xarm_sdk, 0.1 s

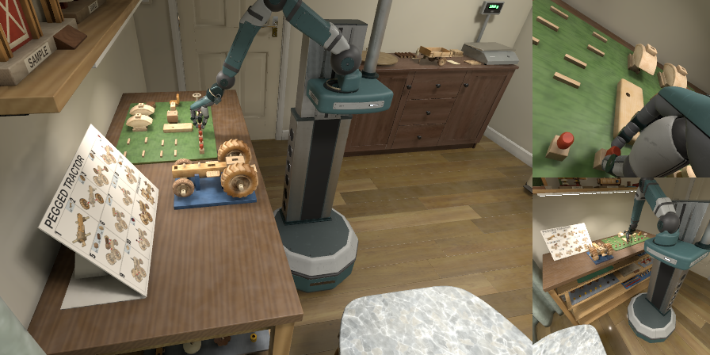R -70 -562 887, 8 -3 -100, -37 -93 0, 1, tips 15 36 124, 16 60 125, 6 44 71. Base. Camera 1232 -546 1560, -79 18 -59, 19 98 4
arm.set_servo_cartesian([-70.0, -562.2, 887.4, -179.9, -4.9, -21.5])
arm.set_gripper_position(9)
arm.move_thumb(15.2, 35.6, 123.9)
arm.move_index(15.6, 59.5, 125.1)
arm.move_middle(6.3, 43.7, 71.2)
base.move(0.0, 0.0, 0.0)

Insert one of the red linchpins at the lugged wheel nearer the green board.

arm.set_servo_cartesian([-70.0, -562.2, 888.4, -179.9, -4.8, -21.6])
arm.set_gripper_position(0)
arm.move_thumb(16.1, 45.1, 121.1)
arm.move_index(17.6, 50.6, 122.1)
arm.move_middle(6.3, 43.7, 69.0)
